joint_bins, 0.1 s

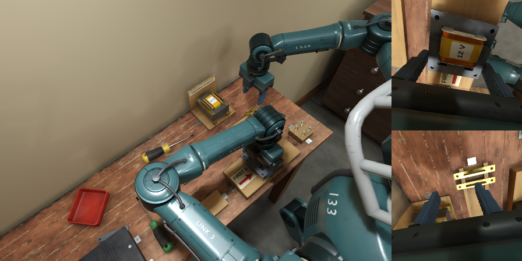R joints 103 35 -105 87 -79 83 -39, 516 -175 95, 0 0 -100, -100 1 0, 62. L joints 94 13 -95 112 -87 85 7, 332 -15 73, -1 1 -100, -100 1 1, 95. Torso joints 290. Base. Camera 143 298 787, 47 -28 -84, -61 -78 -9

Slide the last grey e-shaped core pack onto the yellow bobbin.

128 128 128 128 128 128 128 144 128 126 128 126 128 128 128 200 128 128 128 128
